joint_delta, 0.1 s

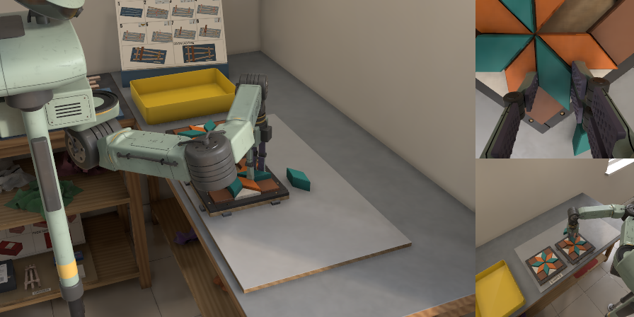R joints 62 98 -82 121 -79 92 -76, 637 -9 70, 0 0 -100, 71 71 0, 37. Torso joints 619. Base. Camera 108 -1287 886, 31 81 -49, 93 -36 -1

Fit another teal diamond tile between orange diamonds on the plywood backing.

R500499499500499499500510 B500500500
